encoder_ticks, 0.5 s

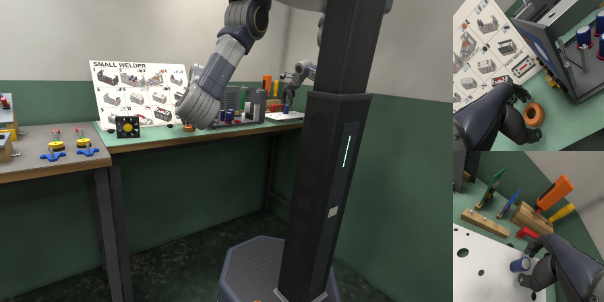R joints 92 38 -82 110 24 -77 17, 438 -391 897, -2 -10 -100, 97 -26 1, 42, tips 15 18 125, 24 75 126, 7 75 125, -10 40 66, -21 39 59. L joints 103 39 -116 122 18 -67 28, 390 241 853, 0 0 -100, -100 1 0, 66, tips 15 -6 124, 23 -88 126, 6 -87 125, -10 -40 66, -21 -39 59. Torso joints 600. Base. Camera -550 689 1104, 78 -53 -34, -55 -83 5
3093,2485,1113,3304,2321,1175,2247,42,15,18,125,24,75,126,7,75,125,-10,40,66,-21,39,59,3222,2489,723,3434,2253,1287,2365,66,15,-6,124,23,-88,126,6,-87,125,-10,-40,66,-21,-39,59,600,0,0,2048

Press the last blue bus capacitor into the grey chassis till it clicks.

3109,2486,1148,3289,2404,1185,2221,42,15,17,125,24,75,126,7,75,125,-10,40,66,-21,39,59,3222,2489,723,3434,2253,1287,2365,66,15,-6,124,23,-88,126,6,-88,125,-10,-40,66,-21,-40,60,601,0,0,2048
